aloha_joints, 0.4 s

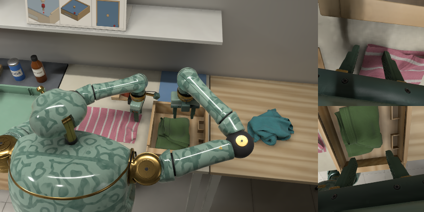R joints 135 75 -100 121 152 -128 88, 419 -347 192, 0 0 -100, 9 -100 0, 59. L joints 98 -21 -90 41 122 -109 2, 533 -136 18, -7 2 -100, -99 11 7, 47. Torso joints 203. Base. Camera -398 -320 1213, 64 6 -77, 11 -99 2
[1.706, -0.371, -1.573, 0.721, 2.123, -1.901, 0.026, 0.43, 2.359, 1.303, -1.748, 2.113, 2.659, -2.229, 1.534, 0.54, 0.203, 0.000, 0.000, 0.000]

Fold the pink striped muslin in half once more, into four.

[1.699, -0.372, -1.576, 0.719, 2.115, -1.894, 0.023, 0.43, 2.359, 1.303, -1.748, 2.113, 2.659, -2.229, 1.534, 0.54, 0.203, 0.000, 0.000, 0.001]
